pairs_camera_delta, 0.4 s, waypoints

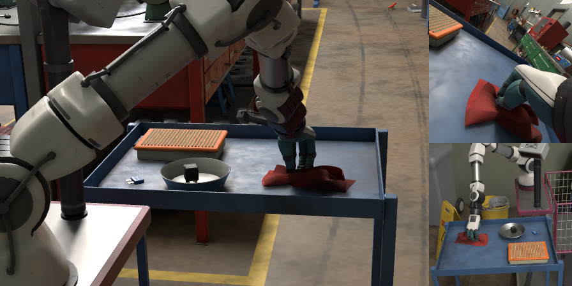R 169 61 1529, 7 92 40, 40 -39 83, 0, tips 13 38 125, 19 49 125, 3 50 126, -13 47 121. Camera 576, -3 -95 -32

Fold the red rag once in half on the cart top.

position x=-3 y=-22 z=-4 rotation rx=-6.5 ry=-2.8 rz=+1.7 grip=+1 thumb thumb_x=+5 thumb_y=+24 thumb_z=-9 index index_x=+1 index_y=-15 index_z=-5 middle middle_x=+1 middle_y=-8 middle_z=-4 ring ring_x=+0 ring_y=+0 ring_z=+0
